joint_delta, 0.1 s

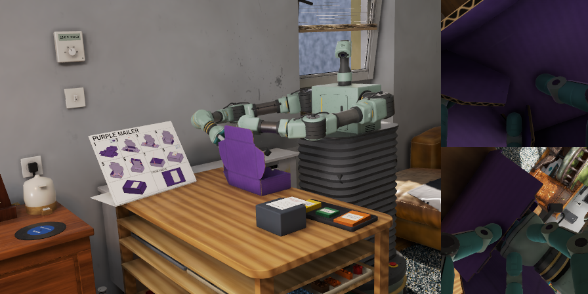R joints 79 42 -75 66 -75 102 66, 549 -168 880, -20 82 -53, -13 52 85, 31, tips 0 -24 147, 20 12 146, -20 11 147. L joints 82 -5 -83 59 -136 110 115, 555 -87 761, 0 -4 -100, 4 100 -4, 51, tips 0 33 144, 29 -17 146, -29 -17 146. Torso joints 211. Base. Camera 1780 1462 1312, -56 -80 -20, -81 58 -6

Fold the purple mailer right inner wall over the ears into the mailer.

R534500431418437606350501t500499501i500500500m500500500 L483504508499501481499506t500504503i503499501m497499501 B500500500
